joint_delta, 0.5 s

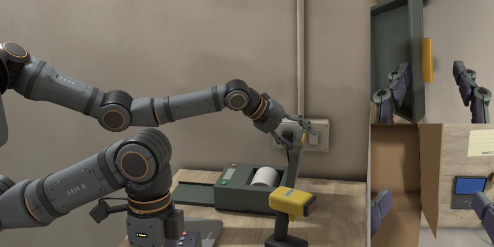R joints 56 0 60 0 -116 0, 642 -216 230, 0 0 -100, 0 100 0, 106. L joints 52 20 47 0 -50 -91, 783 483 215, 69 34 -64, 68 0 74, 61. Torso joints 874. Camera 935 -815 736, -33 88 -33, 94 32 -8

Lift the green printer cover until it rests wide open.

R501500498501500500501 L494495477492532508499
